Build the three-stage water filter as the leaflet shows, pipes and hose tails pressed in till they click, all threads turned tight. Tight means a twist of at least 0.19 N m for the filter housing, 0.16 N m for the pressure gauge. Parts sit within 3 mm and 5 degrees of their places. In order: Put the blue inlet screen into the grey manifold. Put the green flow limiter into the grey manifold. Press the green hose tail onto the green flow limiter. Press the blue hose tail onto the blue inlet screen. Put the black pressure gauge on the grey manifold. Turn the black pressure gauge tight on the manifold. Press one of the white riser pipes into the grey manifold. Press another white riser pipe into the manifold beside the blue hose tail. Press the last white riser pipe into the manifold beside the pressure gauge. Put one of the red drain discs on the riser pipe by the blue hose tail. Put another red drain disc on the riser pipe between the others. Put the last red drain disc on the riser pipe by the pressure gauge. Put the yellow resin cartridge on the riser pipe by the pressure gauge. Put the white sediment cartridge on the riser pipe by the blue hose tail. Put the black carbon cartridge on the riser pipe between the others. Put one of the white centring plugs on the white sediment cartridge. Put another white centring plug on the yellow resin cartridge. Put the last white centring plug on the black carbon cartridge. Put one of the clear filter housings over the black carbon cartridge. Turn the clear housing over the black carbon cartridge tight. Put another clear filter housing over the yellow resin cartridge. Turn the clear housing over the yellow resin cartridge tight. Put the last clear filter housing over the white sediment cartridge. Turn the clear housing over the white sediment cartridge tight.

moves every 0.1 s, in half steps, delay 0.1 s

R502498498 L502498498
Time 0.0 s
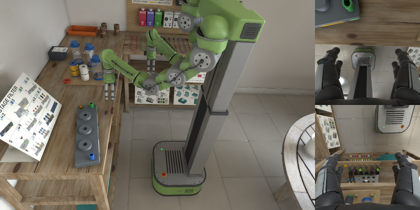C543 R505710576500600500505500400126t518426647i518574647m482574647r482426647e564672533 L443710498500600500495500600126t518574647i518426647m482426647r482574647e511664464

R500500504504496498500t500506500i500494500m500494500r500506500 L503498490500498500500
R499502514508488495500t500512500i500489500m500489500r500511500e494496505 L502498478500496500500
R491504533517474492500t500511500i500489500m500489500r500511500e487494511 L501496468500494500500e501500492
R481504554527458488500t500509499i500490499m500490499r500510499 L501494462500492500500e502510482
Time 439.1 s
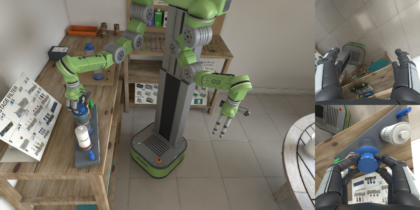C543 R416687434501600500448501415026t519479645i518522645m482522646r482478645e453640499 L600686418500600500448500415126t518574647i518426647m482426647r482574647e565651481

R499498504500604500500e501486502
R501498504500604500500
R501498504500604500500
R501498504500604500500e501484502
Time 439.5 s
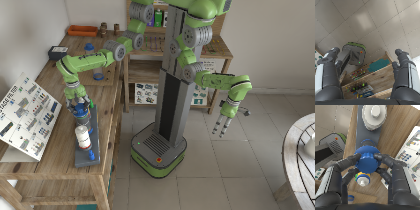C543 R416687434501600500405501467026t519479645i518522645m482522646r482478645e454638500 L600686418500600500448500415126t518574647i518426647m482426647r482574647e565651481

R501498504500604500500
R501498504500602500500
R501498504500604500500e500486500
R501498504500598500500
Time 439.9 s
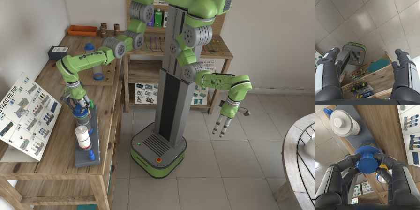C543 R416688434501600500415501553026t519479645i518521645m482522646r482478645e454633501 L600686418500600500448500415126t518574647i518426647m482426647r482574647e565651481

R501496504500578500500
R501496504500558500500
R501496504500540500500
R501496504500528500500
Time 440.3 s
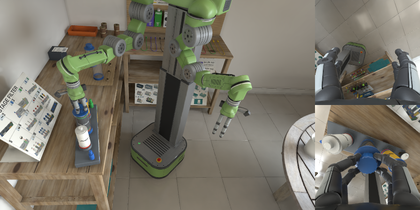C543 R416688434500600500446500584026t518479646i518521645m482522646r482478645e455631501 L600686418500600500448500415126t518574647i518426647m482426647r482574647e565651481

R501496504500518500500
R501498504500512500500
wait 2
Rt500517494i501477491m501475490r501523491
Rt500504499i500494499m500494499r500506499
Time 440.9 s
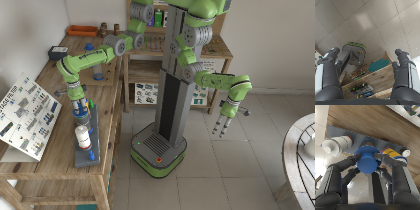C543 R416688434500600500449500586027t518478646i518521645m482522646r482479645e455631501 L600686418500600500448500415126t518574647i518426647m482426647r482574647e565651481

Rt500499500i500501500m500501500r500499500
Rt500499500i500501500m500501500r500499500
Rt500499500i500501500m500501500r500499500
R499498504t500499500i500501500m500502500r500499500
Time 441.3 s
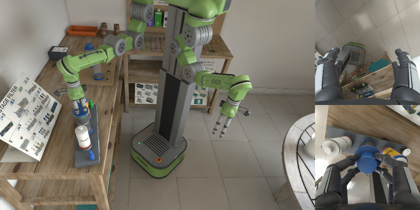C543 R416687434500600500452500587033t518475646i518524646m482524646r482476646e454630501 L600686418500600500448500415126t518574647i518426647m482426647r482574647e565651481

Rt500495500i500506500m500506500r500494500
Rt500494500i500507500m500506500r500493500
Rr500493500
Rt500498500r500497500
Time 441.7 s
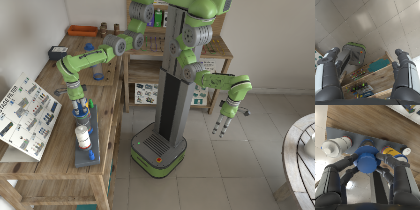C543 R416687434500600500453500588044t518470646i518529646m482529646r482471646e454630501 L600686418500600500448500415126t518574647i518426647m482426647r482574647e565651481

hold
hold
R501486502
R501472504t500497500i500504500m500504500r500497500
R497462510500498500500t500496500r500496500
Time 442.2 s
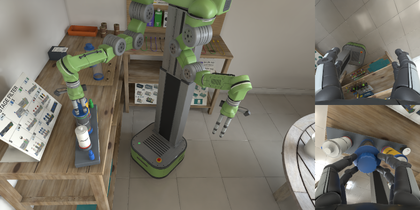C543 R416685434500600500453500588047t518469646i518531646m482531646r482469646e454629501 L600686418500600500448500415126t518574647i518426647m482426647r482574647e565651481

R492460520500494500500m500504500e497490510
R480466546498484501500e496504528
R467476574498474501500e494514546
R460486592500468500500e492520554
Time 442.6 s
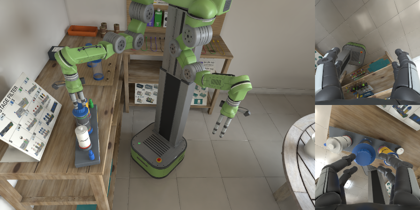C543 R413679438499600499448501585053t518465646i518534646m482534646r482465646e454628504 L600686418500600500448500415126t518574647i518426647m482426647r482574647e565651481

R455494599500468500500e491522556
R453498599500470500500
R455502599502472501500
R457504602502476501500
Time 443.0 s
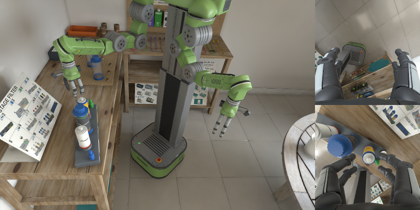C543 R403676461499600497428501569054t518465646i518535646m482535646r482465646e453634520 L600686418500600500448500415126t518574647i518426647m482426647r482574647e565651481

R457504602502480501500
R457504600504482499500
R459504600504486499500
R461504601504490499500
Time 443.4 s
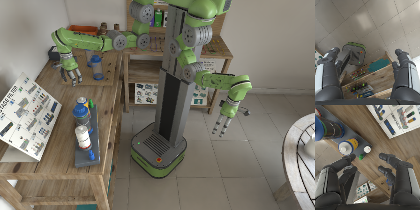C543 R393677482499600498418500557054t518465646i518535646m482535646r482465646e452636531 L600686418500600500448500415126t518574647i518426647m482426647r482574647e565651481

R463506602504494499500
R463506602504496499500e488514534
R465506600504496499500e488516532
R469508601505498497500
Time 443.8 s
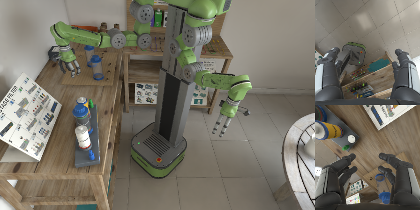C543 R384679504500600500415500553054t518465646i518535646m482535646r482465646e450639539 L600686418500600500448500415126t518574647i518426647m482426647r482574647e565651481

R473508603504498499500
R477508604504498499500
R479508604
R483508606502496501500
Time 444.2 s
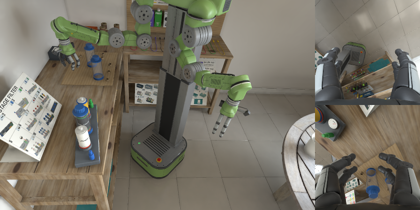C543 R378680524501600502415499552054t518465646i518535646m482535646r482465646e449640545 L600686418500600500448500415126t518574647i518426647m482426647r482574647e565651481

R485510606
R489508605500494500500
R493508606500494500500
R497506608499494502500
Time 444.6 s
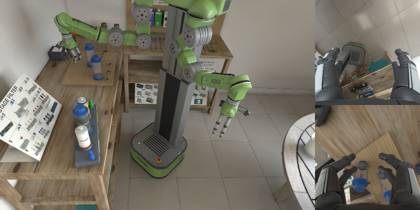C543 R375683547501600502413500549054t518465646i518535646m482535646r482465646e447642553 L600686418500600500448500415126t518574647i518426647m482426647r482574647e565651481

R499506606499492502500e499498537
R504504606500492500500
R507502607499492502500
R512500606498494501500e500498540
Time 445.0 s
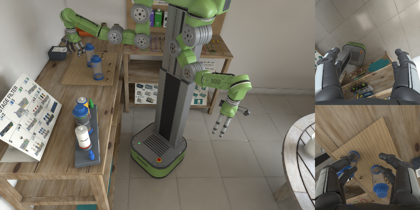C543 R374684570501600501410500544054t518465646i518535646m482535646r482465646e447643561 L600686418500600500448500415126t518574647i518426647m482426647r482574647e565651481

R514496605498494499500
R516494605500494500500
R521494604
R523490597501496502500e501490538
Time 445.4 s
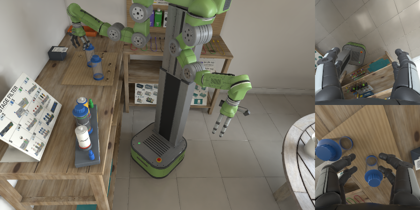C543 R376684596501600499408501539054t518465646i518535646m482535646r482465646e446642573 L600686419500600500448500415126t518574647i518426647m482426647r482574647e565651481

R522490586
R520494571502498501500
R517498555
R510502535
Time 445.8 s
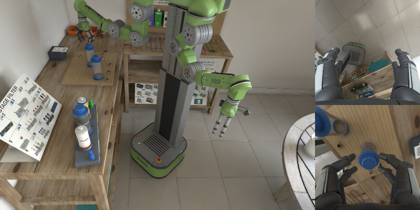C543 R380683613500600499407500538054t518465646i518535646m482535646r482465646e446640578 L600686419500600500448500415126t518574647i518426647m482426647r482574647e565651481

R507504517
R505504506
hold
hold
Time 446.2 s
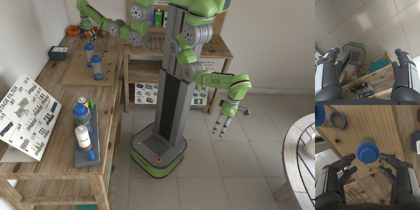C543 R381684618500600499407500537054t518465646i518535646m482535646r482465646e446641580 L600686419500600500448500415126t518574647i518426647m482426647r482574647e565651481

R502498501
hold
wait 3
R502500499
R503500497
